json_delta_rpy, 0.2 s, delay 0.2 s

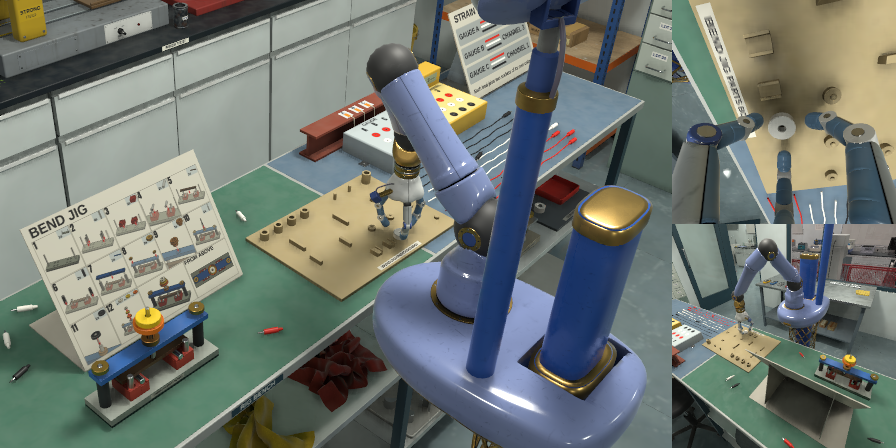R 391 -220 41, 0 -1 -100, 75 -66 1, 54, tips 0 -35 146, 31 18 147, -30 18 147. Base. Camera -542 1180 1218, 51 -63 -58, -75 -66 5

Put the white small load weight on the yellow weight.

{"arm": {"position": {"x": 0.2, "y": -0.5, "z": -0.6}, "grip": 0.26, "thumb": {"thumb_x": 0.0, "thumb_y": 5.7, "thumb_z": -0.2}, "index": {"index_x": -4.4, "index_y": -1.4, "index_z": 0.0}, "middle": {"middle_x": 4.2, "middle_y": -2.5, "middle_z": 0.0}}}
